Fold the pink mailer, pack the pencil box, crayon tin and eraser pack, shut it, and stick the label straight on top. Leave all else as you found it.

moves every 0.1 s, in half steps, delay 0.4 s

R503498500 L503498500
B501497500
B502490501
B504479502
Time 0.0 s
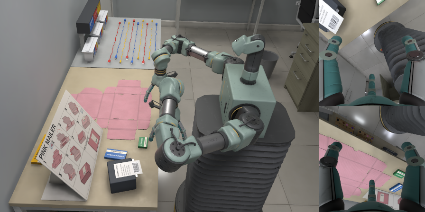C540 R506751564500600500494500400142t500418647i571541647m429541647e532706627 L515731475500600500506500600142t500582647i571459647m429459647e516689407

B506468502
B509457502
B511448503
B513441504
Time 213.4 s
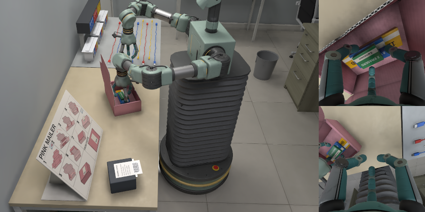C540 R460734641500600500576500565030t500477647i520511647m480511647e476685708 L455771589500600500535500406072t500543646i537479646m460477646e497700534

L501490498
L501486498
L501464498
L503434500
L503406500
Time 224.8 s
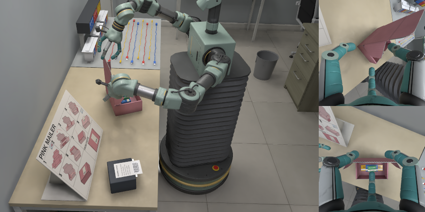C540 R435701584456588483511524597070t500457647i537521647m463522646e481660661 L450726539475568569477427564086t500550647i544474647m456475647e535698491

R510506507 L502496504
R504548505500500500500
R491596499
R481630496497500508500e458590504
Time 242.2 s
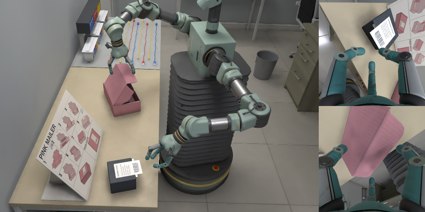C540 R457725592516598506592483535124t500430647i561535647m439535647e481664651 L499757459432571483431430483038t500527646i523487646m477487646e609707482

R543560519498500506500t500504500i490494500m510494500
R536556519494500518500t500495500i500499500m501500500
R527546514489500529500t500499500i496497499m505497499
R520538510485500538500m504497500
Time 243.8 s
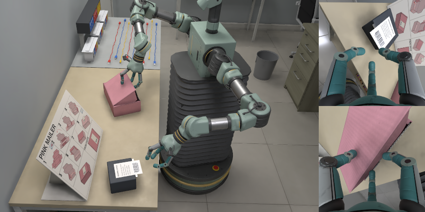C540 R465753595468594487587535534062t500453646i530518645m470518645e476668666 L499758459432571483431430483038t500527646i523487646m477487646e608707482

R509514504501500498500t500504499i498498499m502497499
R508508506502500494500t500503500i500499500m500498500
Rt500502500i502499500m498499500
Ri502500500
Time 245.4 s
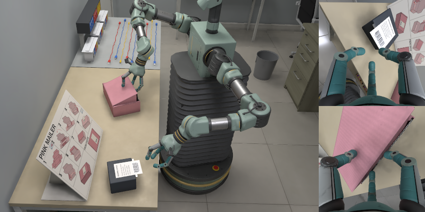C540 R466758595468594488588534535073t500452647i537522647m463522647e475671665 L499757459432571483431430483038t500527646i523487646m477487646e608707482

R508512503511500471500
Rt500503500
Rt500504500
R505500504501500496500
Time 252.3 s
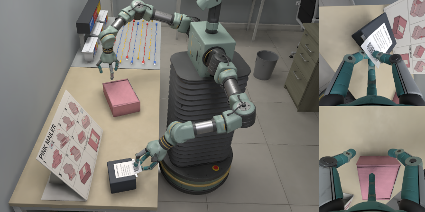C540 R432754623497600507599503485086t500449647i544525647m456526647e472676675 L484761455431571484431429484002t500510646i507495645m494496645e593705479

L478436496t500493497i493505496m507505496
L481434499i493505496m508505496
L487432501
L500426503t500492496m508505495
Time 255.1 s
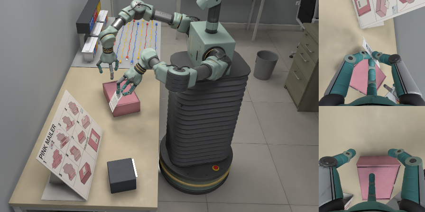C540 R432754623497600507599504485086t500449647i544525647m456526647e472676675 L455736554437575478429434475000t500509646i507496644m494496645e524680502

L473500626501498498500
L479498594501498498500
L489498556
hold
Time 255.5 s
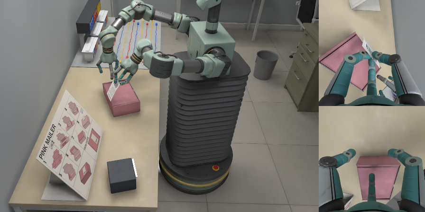C540 R432754623497600507599503485086t500449647i544525647m456526647e473676675 L449736577439576477429435473000t500509646i507496644m494496645e508677522

hold
hold
hold
hold
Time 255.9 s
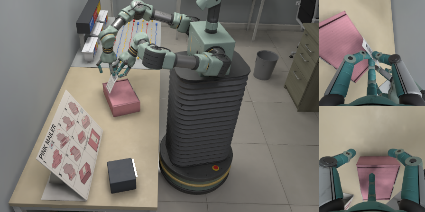C540 R432754623498600506599503485086t500449647i544525647m456526647e473676675 L445737592440577476429436472000t500509646i507496644m494496645e499677539

hold
hold
hold
L502498497
hold
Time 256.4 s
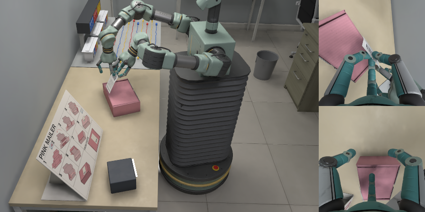C540 R432754623497600506599503485086t500449647i544525647m456526647e473676675 L445737592440577477429436472000t500509646i507496644m494496645e499677539

hold
L504498498
hold
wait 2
R498496496 L509510504498504499500
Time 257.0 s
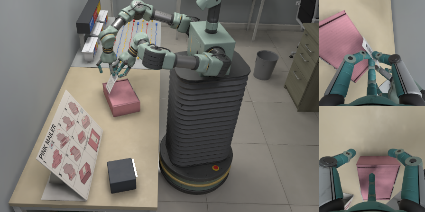C540 R432754623498600507599503485086t500449647i544525647m456526647e473676675 L445737591440577477429436472000t500509646i507496644m494496645e499677539

R493496493 L519524509498508499500
R493498493 L525532510e495512504
R497498493 L527530510e495506506
R504498491 L526524509e496498512
R510496483 L527522510e496498512
R514496471 L527522510
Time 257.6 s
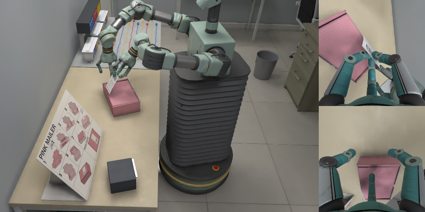C540 R431753622498600506599503485086t500449647i544525647m456526647e472676674 L446738592440577477428436473000t500509646i507496644m494496645e499678539

R517498463 L527526510
R519500457 L529530508
R521502454 L530536510e491514516
R521506454 L529538511e492506521
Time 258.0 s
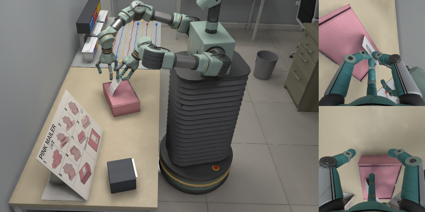C540 R431754620498600507599503485086t500449647i544525647m456526647e472677672 L451744594440577478428436475000t500508646i507496644m494496645e498678541

R521510454 L527540510e491508523
R518516461 L523538509
R516520467 L520536507
R511524478 L516534505
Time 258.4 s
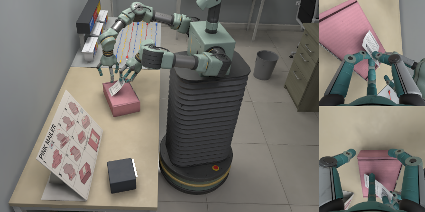C540 R433754614498600507599503485086t500449647i544525647m456526647e473677668 L455748595440577478428436475000t500508646i507496644m494496645e497679542

R509526487 L514530505
R505526496 L509520504
R506524499 L508510503
R503516500
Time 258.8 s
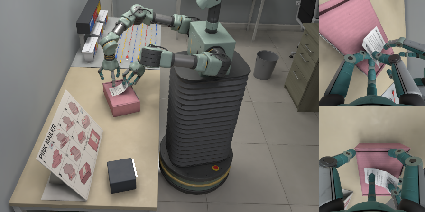C540 R436756607498600507599503485086t500449647i544525647m456526647e473679662 L458755597440577478427436475000t500508646i507496644m494496645e496680546

hold
Rm498501501
hold
R502510504
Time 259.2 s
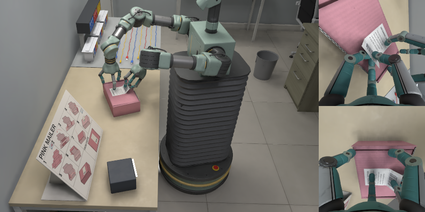C540 R437760605497600506599503485085t500449647i544525647m457525646e472681661 L460760597440577478428436475000t500508646i507496644m494496645e495683547

Rm497501502
Rm496501502 Lt500503500i499500500m501500500
Li499500500m501500500
Rm496501502 Lt500504500i499500500m501500500
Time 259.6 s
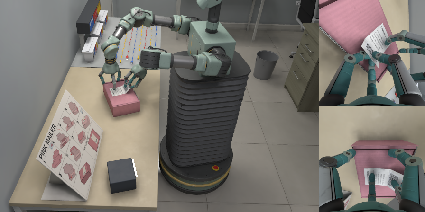C540 R437761605498600505599503485084t500449647i544525647m458525646e472682661 L460760597440577478428436475000t500509646i506496644m494496645e495684547

Lt500504500m501500500
Rm495501502 Lt500504499i499500499
Lt500504499m501500499
Lt500504499
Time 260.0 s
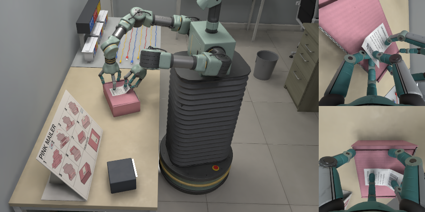C540 R437761605498600504599503485085t500449647i544525647m457525646e472682661 L460760597440577478427436475002t500511646i507496645m494496645e495684547

Lt500505500
Rm494502502 Lt500506501
Lt500507501
Rm494502501 Lt500507501
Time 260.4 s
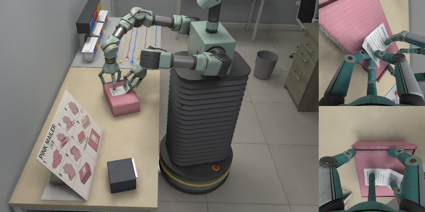C540 R437760605498600504599503485085t500449647i544525647m457525646e472682662 L460759597440577478427436475005t500516645i508495645m494496645e495684547

Lt500507501
Rm493502501 Lt500507501
hold
hold
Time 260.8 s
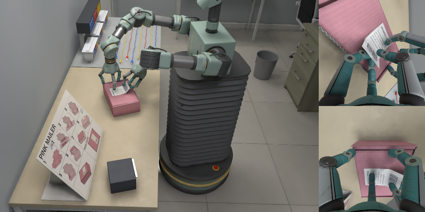C540 R437760605498600504599503485085t500449647i544525647m457525647e472682662 L460759597440577478427436475010t500523646i508495645m494496645e495684547

hold
Rm493502501 L500498500
L498500499
hold
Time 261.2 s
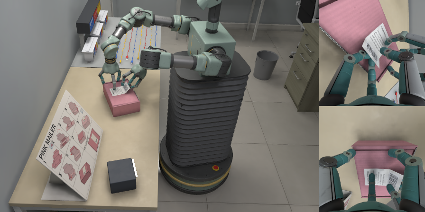C540 R437760605498600504599503485085t500449647i544525647m457525647e472682662 L460759597440577478427436475016t500531647i508495645m494496645e495684547

Rm492502501
hold
hold
hold
hold
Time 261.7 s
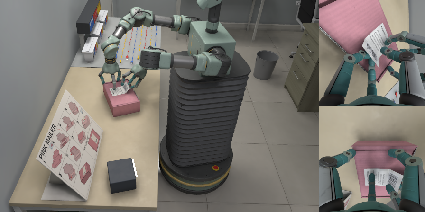C540 R437760605498600504599503485085t500449647i544525647m457525646e472682662 L460760597440577478427436475016t500532647i508495645m494496645e495684547

L504498501
L509500501e500492510
Rm492502501 L515502503e501486513
L519502504e500484517
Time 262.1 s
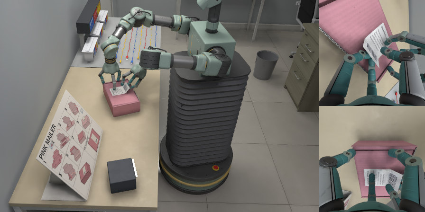C540 R437760605498600504599503485086t500449647i544525647m456525646e472682662 L460760597440577478427436475016t500532647i508495645m494496645e495684547

L521502505e499490514
L520500507
L518500506
L514500505
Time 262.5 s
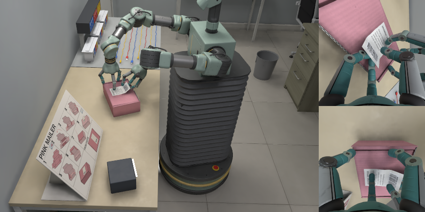C540 R437760605498600504599503485086t500449647i544525647m456525646e472682662 L461760598440577478428436475016t500532647i508495645m494496645e495682548

hold
L504498501
hold
hold
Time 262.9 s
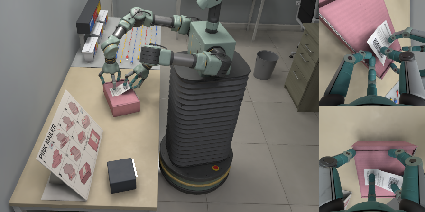C540 R437760606498600504599503485086t500449647i544525647m456525646e472682662 L464760599440577478428436475016t500532647i507495645m493496645e495681551

hold
L510492503
L520486507
L527476510
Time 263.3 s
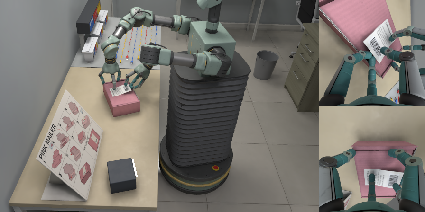C540 R437760606498600504599503485086t500449647i544525647m456525646e472682662 L465761599440577478427436475016t500532647i507495645m493496645e495681551

L526470509
L520472507
L512480504
hold
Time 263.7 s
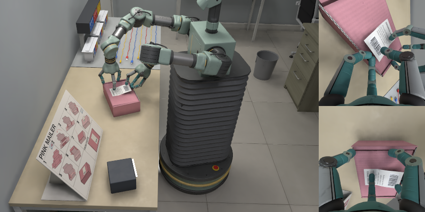C540 R437760606498600504599503485086t500449647i544525647m456525646e472682662 L466759600440577478428436475016t500532647i507495645m493496645e495680552

hold
hold
R505490514497484500500 L481492489503498492500t500494500i514493502m487492502
R507470527487464498500 L461484479507496483500t500496500i517491502m482490502
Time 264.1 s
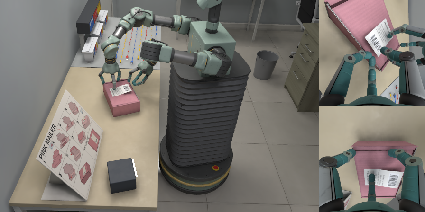C540 R437760606498600504599503485086t500449647i544525647m456525646e472682662 L469755601440577478428436475016t500532647i507495645m493496645e495677553

R512466545476442495500m494503501 L440480471509494477500
R513470557466426493500m503500500 L434482469510496475500
R515486565460418493500m506499499 L432490471509496481500m497498500
R512498565456414495500m506498499 L431494469
R506510554453414500500 L430500471504498495500
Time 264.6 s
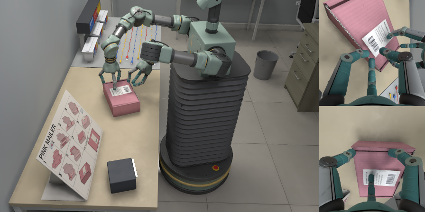C540 R437760607498600502600502492089t500449647i544525647m450526647e472682665 L467755600442579479426439474028t500528647i517490646m484491646e496677550

R499524539452418505500 L430502471
R496544526455428507500 L428504470
R493558520461440509500m501500500 L431506469
R498548513475462507500 L437518471
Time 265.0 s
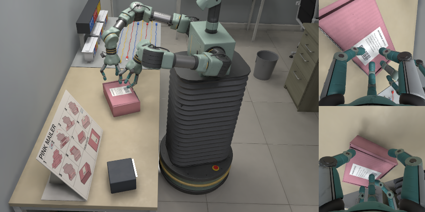C540 R439756617507598479591503540087t500449647i544525647m454526647e471686691 L454753594453586482419450469040t500528647i524486647m476486647e498680540

R500528507486480505500 L448530477
L466534485
L483530493
L495520496
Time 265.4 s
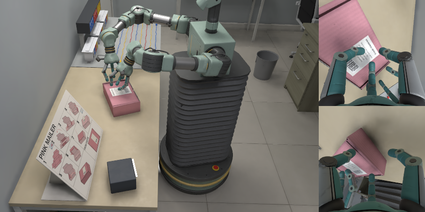C540 R438764621516590460568519570086t500449647i544525647m455526647e472698700 L442754590454587482419451468040t500528647i524486647m476486647e498683539

Rt500501500m504503500 L506512502
R504508498 L527510507
Rt500502500m505504500 L551510518i500498501m499498501
L580508529i500496501
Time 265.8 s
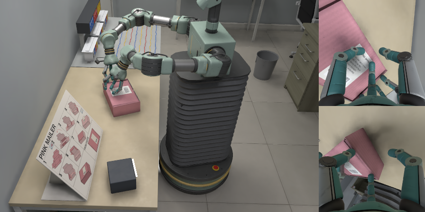C540 R438765622516588456564525573087t500448646i544525647m453524646e472699702 L437759587454587482419450468040t500528647i524486647m476486647e497687539

Rm506504501 L602508537i501494502m498494502
L614506543i502493502
Rm507504501 L615506542i502492502m497493502
Rt500502501m507504500 L588506532i503491502m497492502
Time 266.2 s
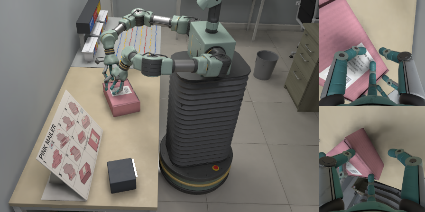C540 R438765622516588456564525573087t500448646i544525647m453524646e472699702 L439760588453586482420450468036t500528647i523490646m477490646e497688539

L554506517m497492502
Rm508504500 Li504492502m497492502
Li504492502m497492502
Rm508504500 Li504491502m497491502
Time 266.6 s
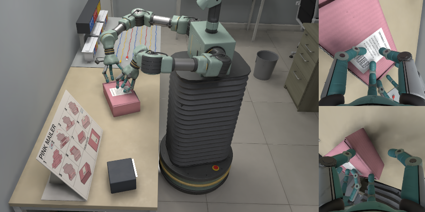C540 R438764622516588456564524573087t500449646i544525647m454525647e472699701 L455760595453586482420450468036t500528647i522489646m477489646e496685541

Lm497491501
Rm509504499 Li504491502m497491501
Li505491502m497491501
R506502499t500501500
R506486499m510504499 Li505491502m497491502
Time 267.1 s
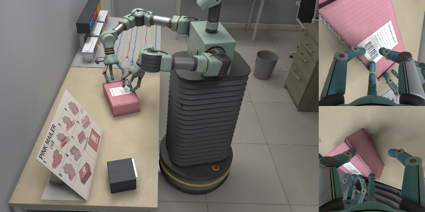C540 R438764622516588456565525572086t500449647i544525647m454525647e472699702 L461760597453586482420450468038t500528647i523487646m476488646e496685543

R504470501 L506498499i505491502
R504452501 L508484499i505491502m496492502e503482502
R502434504t500499500 L522462479502500497500e517470470
R506420505503500500500m496498501 L544440443508500496500
R510416520506504502500m493497501 L562424404515500493500i500503500m501503500
R517420537509508504500m493497501e519438529 L574420378519500491500i497507499m503507499
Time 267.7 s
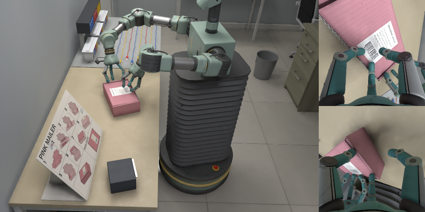C540 R438764621516589457565524573085t500450647i544525647m458526646e472698701 L461760597453587482420450468040t500528647i523486646m476485646e496684543

R523432556513512507500 L575428366520502490500
R527444572515514506500 L570436363518502489500i497504499m502504499
R527450579515516506500 L564446361518502486500
R527454582515516506500 L561452359518502486500
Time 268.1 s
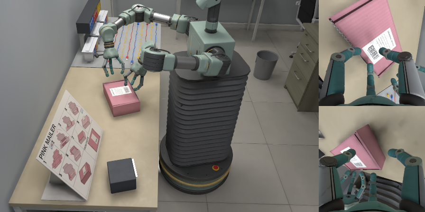C540 R438752623516589458565523573084t500449647i544525647m460527647e473691702 L466753591455588485418453467049t500528647i528479648m473479648e501679533

R526456580514516508500 L557458356516502485500e663520381
R527458579516516509500 L555460360515502486500e659522403
R523466564513514507500 L546466382513502489500
R515476543509510504500 L531476424
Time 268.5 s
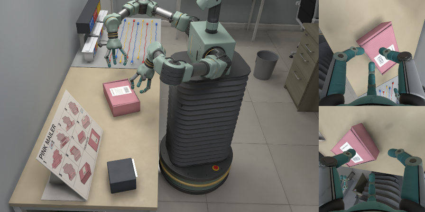C540 R442741635509593465570519569086t500449647i544525647m456526647e480680714 L479741566462592497415463463041t500528647i524485647m476485647e528677500

R508488523 L517488463504500495500
hold
hold
hold
